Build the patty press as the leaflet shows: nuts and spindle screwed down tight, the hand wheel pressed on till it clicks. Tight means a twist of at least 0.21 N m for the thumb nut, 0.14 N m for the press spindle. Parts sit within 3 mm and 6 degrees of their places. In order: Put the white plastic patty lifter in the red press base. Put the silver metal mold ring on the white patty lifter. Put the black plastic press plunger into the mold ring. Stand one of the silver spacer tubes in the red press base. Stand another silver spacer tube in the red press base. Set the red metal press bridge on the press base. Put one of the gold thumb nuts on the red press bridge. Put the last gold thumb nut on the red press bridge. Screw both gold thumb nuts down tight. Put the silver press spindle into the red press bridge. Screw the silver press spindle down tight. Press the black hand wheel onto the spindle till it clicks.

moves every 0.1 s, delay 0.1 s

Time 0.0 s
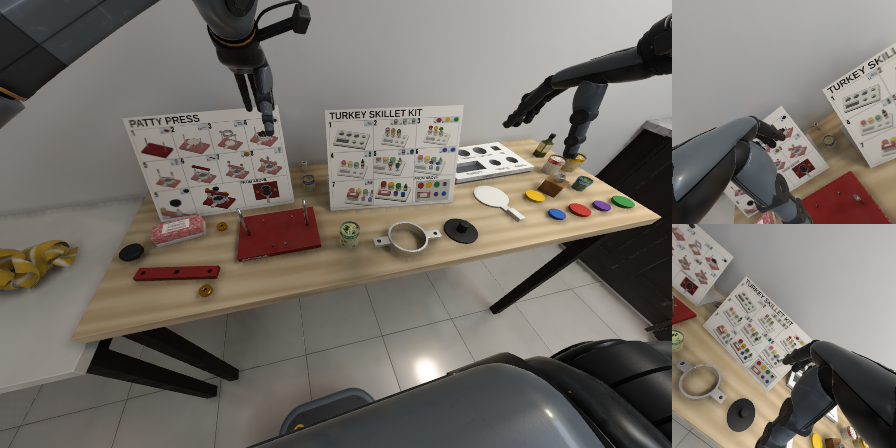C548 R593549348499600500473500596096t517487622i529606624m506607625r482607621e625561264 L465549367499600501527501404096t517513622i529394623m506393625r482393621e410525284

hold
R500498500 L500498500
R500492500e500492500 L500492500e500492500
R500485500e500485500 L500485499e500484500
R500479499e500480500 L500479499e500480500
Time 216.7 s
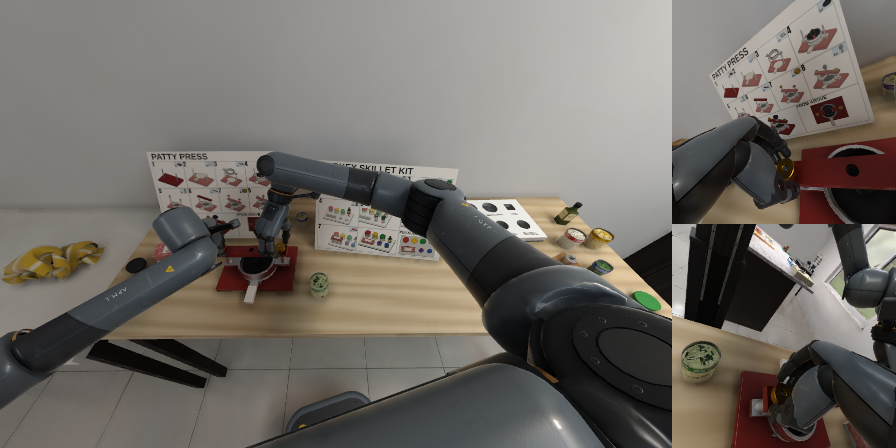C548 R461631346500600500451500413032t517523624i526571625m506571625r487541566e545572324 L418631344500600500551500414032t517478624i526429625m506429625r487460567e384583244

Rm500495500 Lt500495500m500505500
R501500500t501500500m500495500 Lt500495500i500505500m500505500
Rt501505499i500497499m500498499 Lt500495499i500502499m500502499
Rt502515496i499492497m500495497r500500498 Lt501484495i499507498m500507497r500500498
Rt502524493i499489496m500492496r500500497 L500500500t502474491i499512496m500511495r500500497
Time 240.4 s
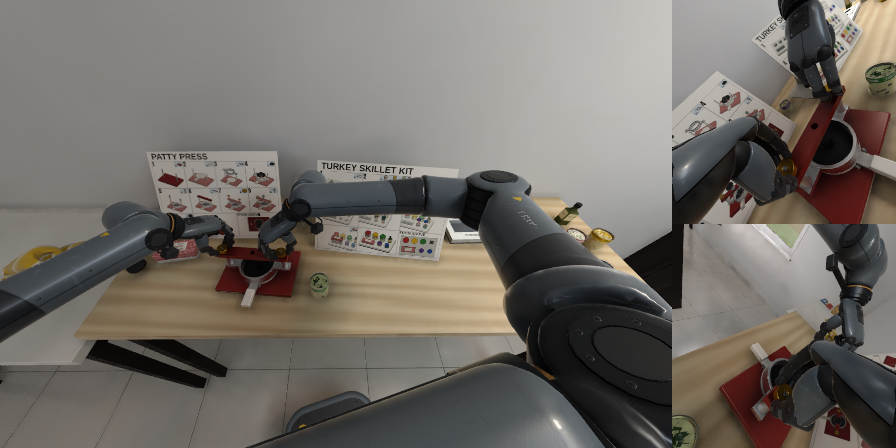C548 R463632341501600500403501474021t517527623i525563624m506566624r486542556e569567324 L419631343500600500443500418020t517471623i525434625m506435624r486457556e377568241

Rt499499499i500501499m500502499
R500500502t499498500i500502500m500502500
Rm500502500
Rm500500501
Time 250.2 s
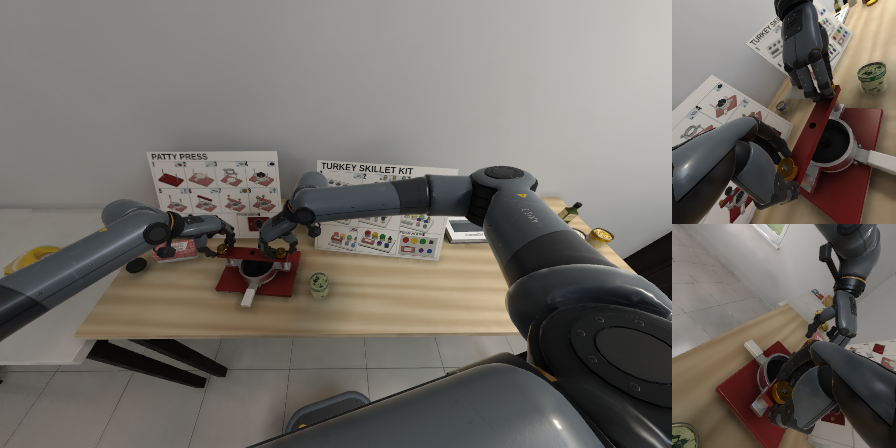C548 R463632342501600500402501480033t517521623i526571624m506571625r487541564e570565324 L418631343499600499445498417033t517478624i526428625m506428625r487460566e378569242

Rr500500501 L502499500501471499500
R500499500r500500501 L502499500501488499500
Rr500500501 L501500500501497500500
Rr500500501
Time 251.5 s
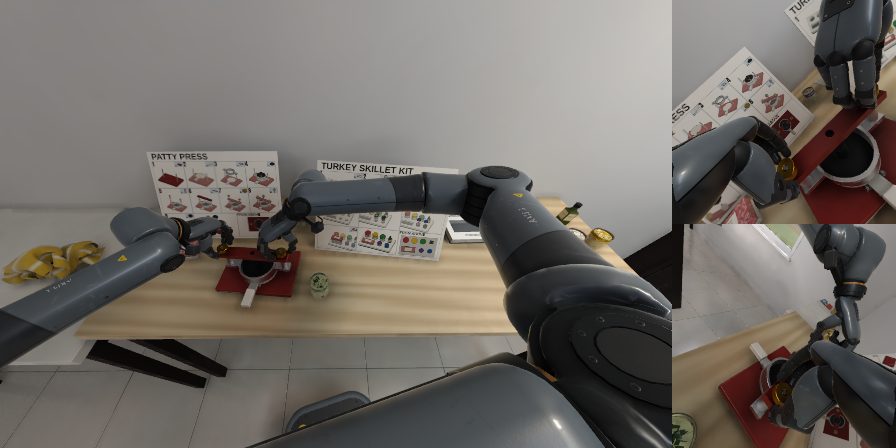C548 R463632342500600500403500474033t517521623i526571624m506571625r487540566e568565324 L419631344500600500476500403033t517478624i526428625m506428625r487460566e378572238

Rt500507500i499494500m500495500 Lt500495500i499506500m500507500
Rt500511500i499490500 Lt500495500i499510500m500510500
Rt500505500i499493500m500495500 Lt500495500i500505500m500505500
Rt500500499i500501500m500499500 Lt500499500i500499500m500500499
Rt501512496i500496498m500493497r500500499 Lt501488497i500506498m500506497r500500499
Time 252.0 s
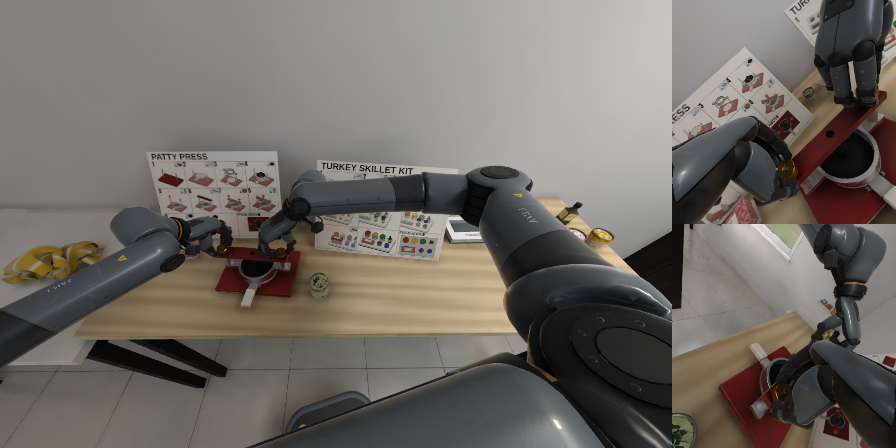C548 R462631342500600500403500474025t517526624i525567625m506568625r487540566e568565324 L419631344500600500476500403025t517475624i525432625m506433625r487460566e378572238

Rt503525492i499489496m500488495r500500497 Lt502476492i499513496m500512495r500500497
Rt503527490i499487496m500486494 Lt504468487i498519494m500518493
R500499500500501500500t502521493i499490497m500489496r500500497 L500499500500501500500m500517493r500500497
R500499501500504500500r500500497 L500499500500504500500t504476492i499515496m500514495r500500497
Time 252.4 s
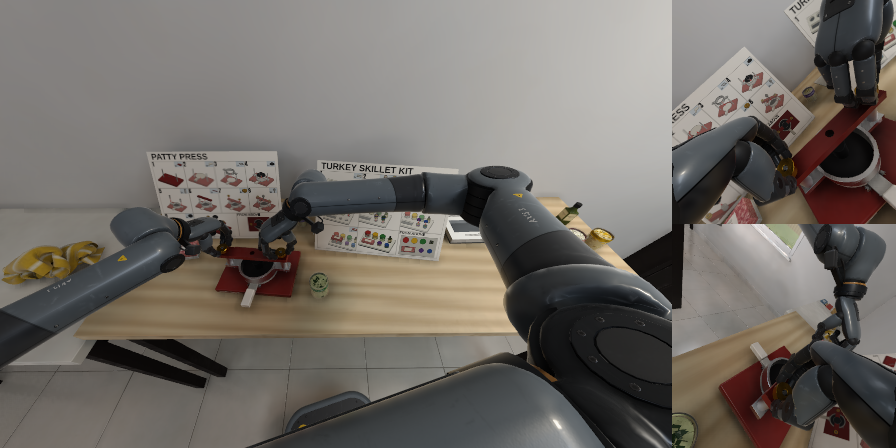C548 R463632342500600500403500474021t517529623i525566624m506567624r487540564e568565324 L418631344500600500476500403021t516471623i525433625m506435624r487460564e378572238

R499499500500507500500t502521493 L500499500500506500500t503479493i499514496m500512496
R499499500500509500500t502523492i499489497m500488495r500500497 L500499500500507500500r500500497
R500499500500509500500t503526490i499487496m500486494 L500499500500507500500t502479493i499513496m500511495
R500500500501509500500t504529489i499486496m500484494r500501497 Lt502480493r500499497
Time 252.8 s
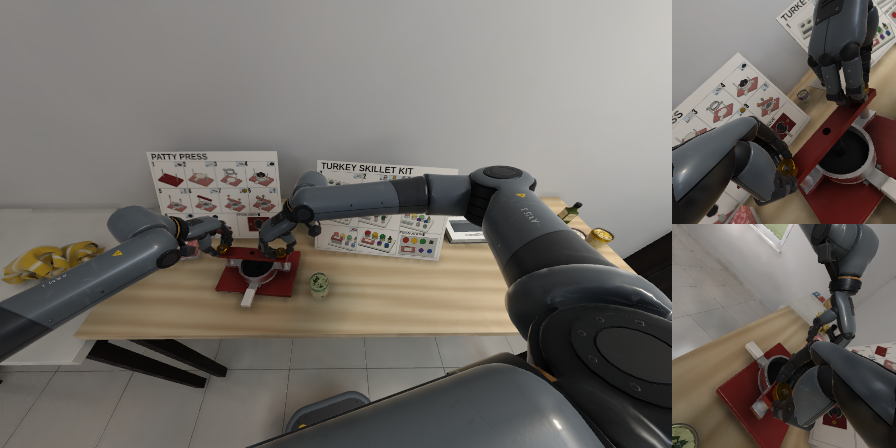C548 R462632342501600499401501485021t516529623i525565624m506567624r487540560e570565324 L418631344500600500467500406021t517472623i525433625m506435625r487460560e377571238

R499500500501508500500t505530488m500484493
R499499501500505500500r500501498 L501499500500501500500t501478493i499514496r500499498
Rr500501498 Lt502475491i499515495m500513495r500499498
L501499500500500500500t502471489i499517494m500514494r500499499
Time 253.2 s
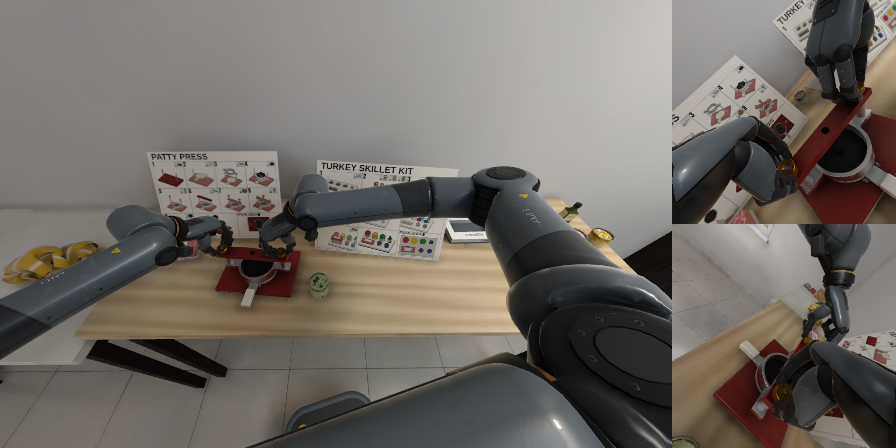C548 R462632342501600500400501494020t514529623i525565624m506566624r487542558e571565324 L418631344500600500464500407021t518472623i525434625m506435624r487458557e377570239

Lr500499499
hold
R500499501500501501500t508530488m500485494r500501500 L500499500500501500500
R499499501500506501500 L500499499500506500500
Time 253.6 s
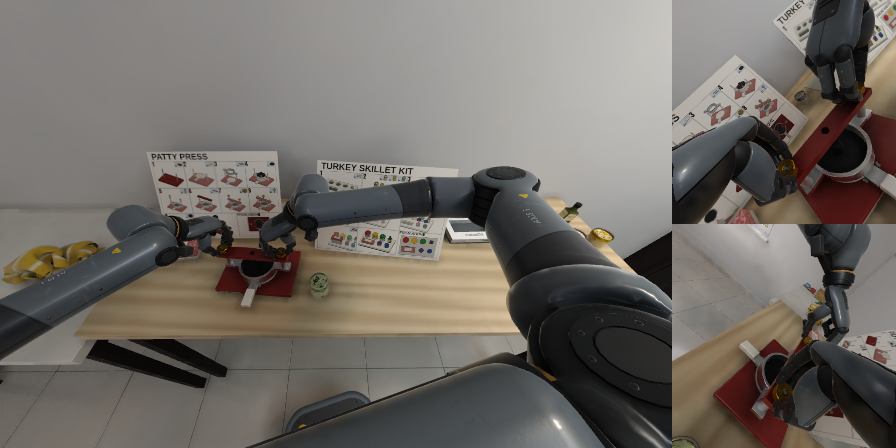C548 R463632342500600500400500494020t515529623i525565624m506566624r486542556e571565324 L419631344500600500464500407020t517472623i525434624m506436624r486457556e377570239

R499499501500510500500 L500499499500511500500
R499499500500512500500 L500499499500513500500
R499499500501513500500 L500499499500513500500
R500499500501513500500e502502499 L500499499500513501500
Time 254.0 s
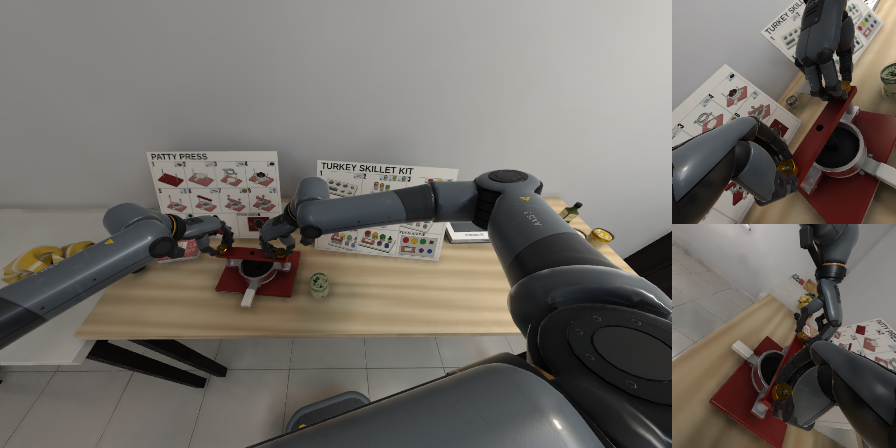C548 R462632342500600500401500511020t516528623i525565624m506566624r486543556e573567323 L418631344500600500448500414020t519471623i525434625m506436624r486457556e377568240

R500499500500512500500 L501499499500514500500t500472490i499516495e500494506
R500499500500507500500 L501499499500514500500
Rt506529488m500486494 L501499499500513500500
L501499499500510500500t499473490m500512495
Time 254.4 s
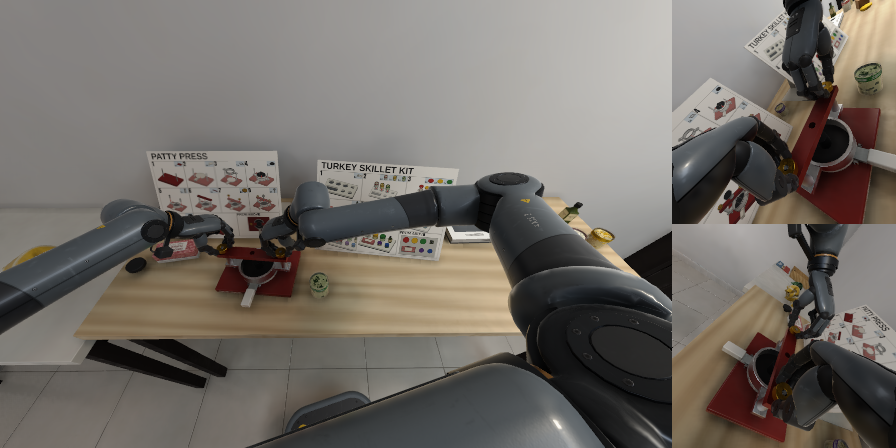C548 R463631342501600500402501522020t516529623i525565624m506566624r486543556e574567322 L418631344500600500434500425020t519471623i525433625m506436624r486457556e378567242

L501500499500507500500t498474490
L501500499500505500500
L501499499500505500500
L501500499500505500500t498475490i499516495
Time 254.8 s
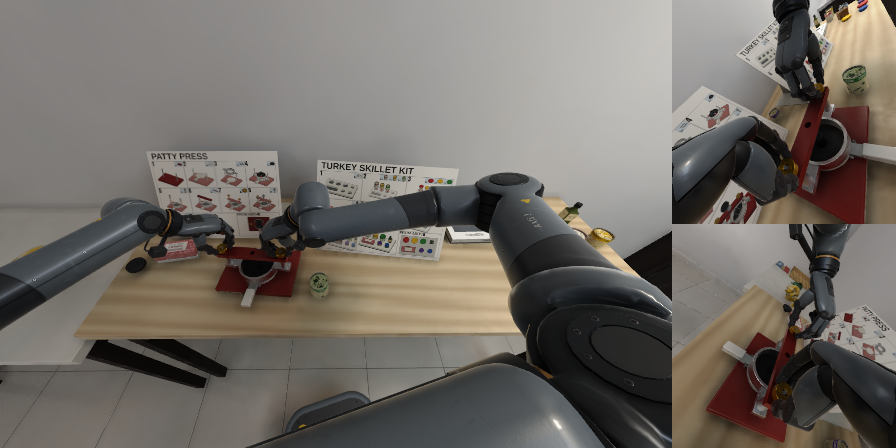C548 R463631342500600500402501522020t516529623i525565624m506566624r486543556e574567322 L418631344500600500427500432020t519471623i525433625m506436624r486457556e378567244

L501500499500505500500
L501499498500505501500
L501500498500505501500
L501500498499505500500t497474490
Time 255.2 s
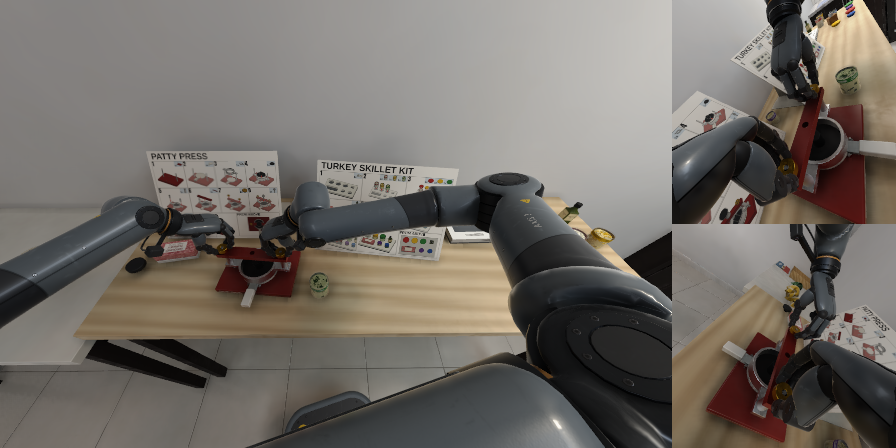C548 R463631341500600500402501521020t516529623i525565624m506566624r486543556e574567322 L418631344499600501423500436020t519471623i525433625m506436624r486457556e378568245

L501499498499505500500
L501500498500506500500
R500499500 L501500498500505500500
Rt507530488i499486495
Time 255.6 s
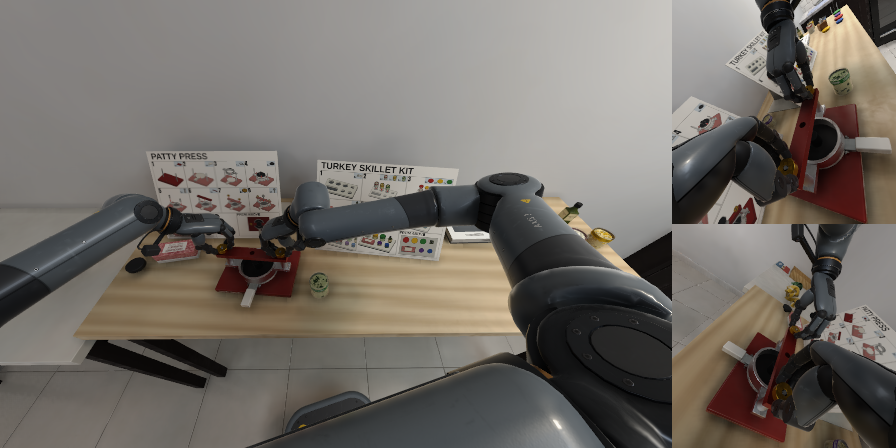C548 R463631341500600500402501521020t516529623i525565624m506566624r486543556e574567322 L418631344500600500419500441020t519471623i525433625m506436624r486457556e379568246

hold
R500500499500500500500 L500499499500500500500
Lt496474490
hold
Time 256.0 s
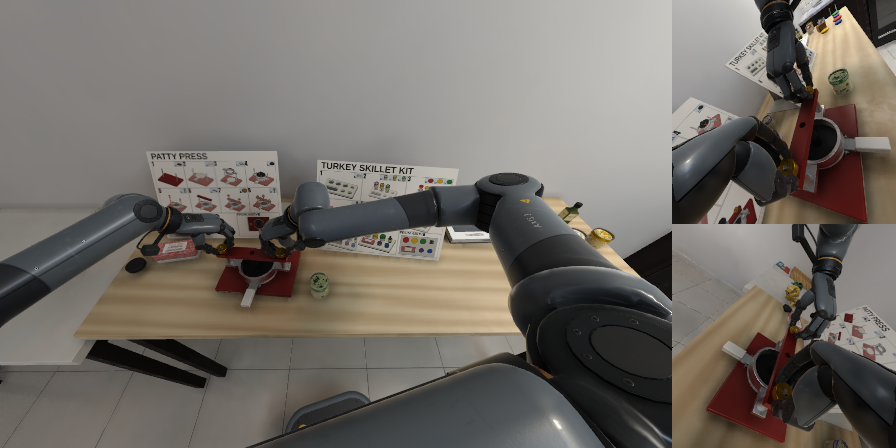C548 R462632341500600500402500521020t516529623i525565624m506566624r486543556e574567322 L418631344500600500419500441020t518471623i525433625m506436624r486457556e379568246

hold
hold
R500499500500506500500
R500499500500511500500
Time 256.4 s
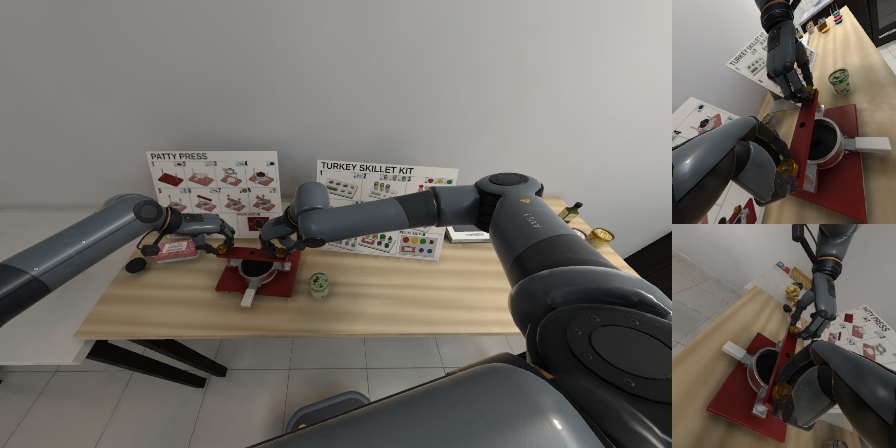C548 R462632341500600500403501522020t516529623i525565624m506566624r486543556e574567322 L418631344500600500419500441020t518471623i525433625m506436624r486457556e379568246

R500499500500512500500
R500500500500512500500
R499500501500513500500
R499499501501512500500
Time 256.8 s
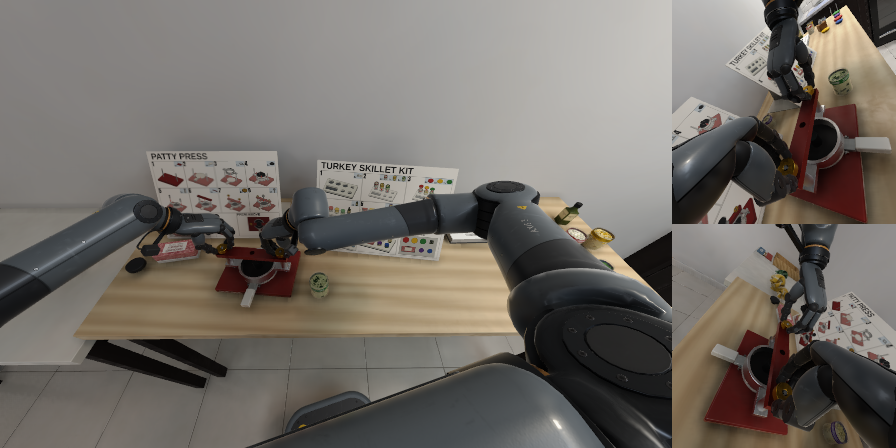C548 R462632342500600499409501542020t516528623i525564624m506566624r486543556e574572321 L418631344500600500419500441020t518471623i525433625m506436624r486457556e379568246

R500499501501508500500
hold
hold
L501500499t497481493i499513496m500509496
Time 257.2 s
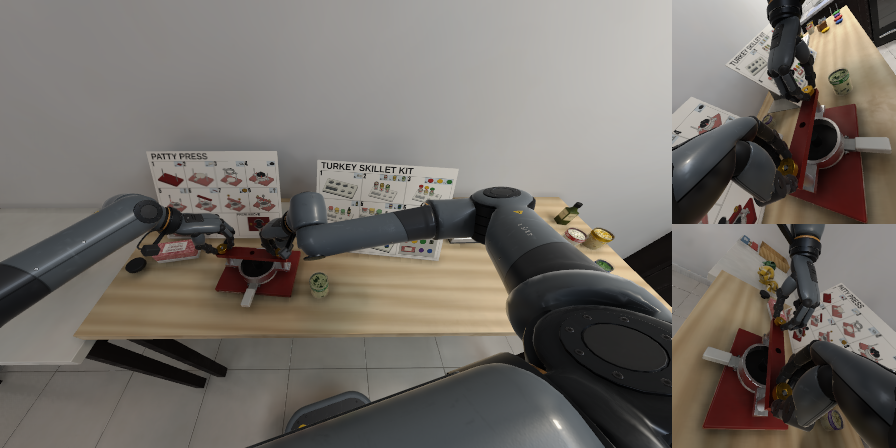C548 R462632341500600500412500547020t516528623i525564624m506566624r486543556e574573321 L418631344500600500419500441020t518471623i525433625m506436624r486457556e379568246

L502500499t499493498i500504499m500503499
L502500498t500501500i500499500m500499500
L502500498t500501500i500498500m500499500
L502500498t500501500i500498500m500498500
Lt500501500i500498500m500498500
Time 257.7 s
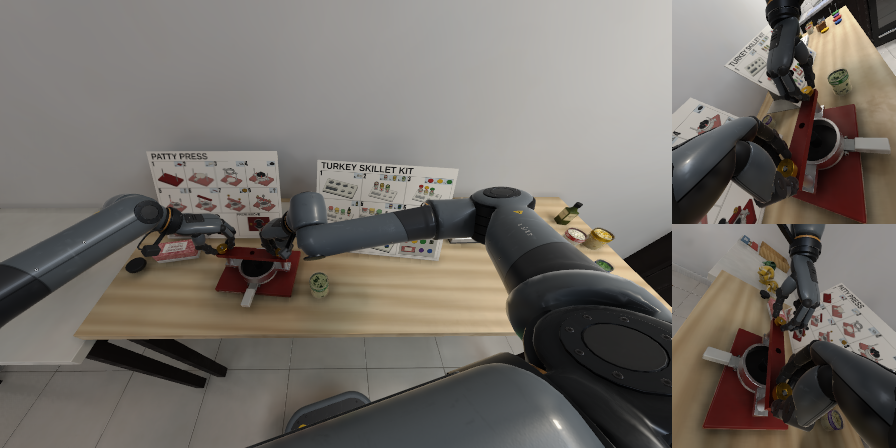C548 R462632342500600500412500547020t516528623i525564624m506566624r486543556e574573321 L419631344500600501419500442025t518474623i525432625m506433625r486457556e379568246

Lt500502500i500498500m500498500
Rt508530488 Lt500502500m500499499
Lm500499499
hold
hold
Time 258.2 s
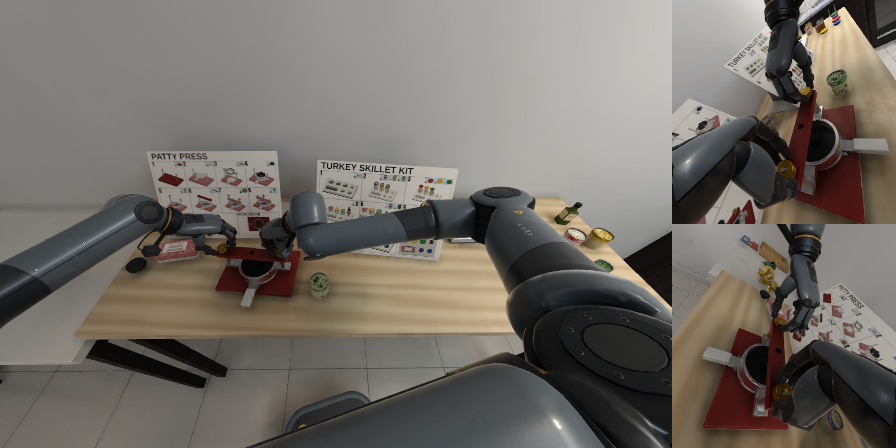C548 R462632342500600500412500547020t517528623i525564624m506566624r486543556e574573321 L419631343500600500419500442029t518476623i526430625m506431624r486457556e379569246

L500500501r500501504
Lr500501505
Lt499500500r500500506
Lr500501505
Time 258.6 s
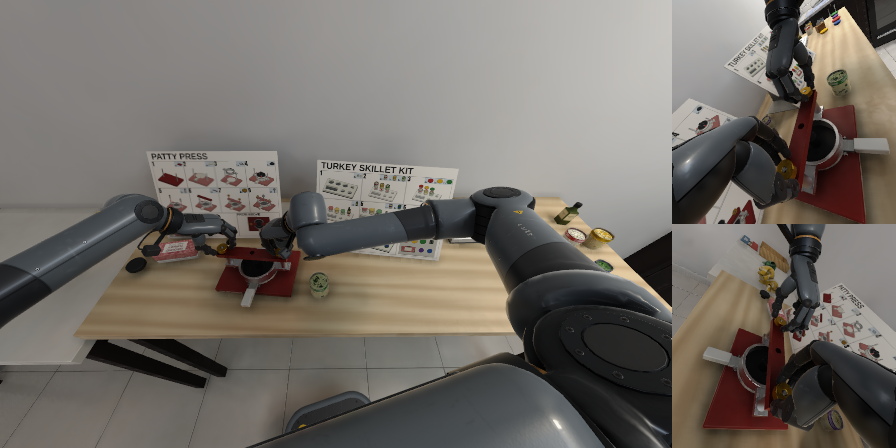C548 R462632342500600500412500547020t517528623i525564624m506566624r486543556e574573321 L419631343500600500419500442030t517476623i526429625m506430624r487458561e379569246

Lr500501505
Lt500496501i499506500m500504501r500502504
hold
Lt500496500i499506500m500505500r500500501
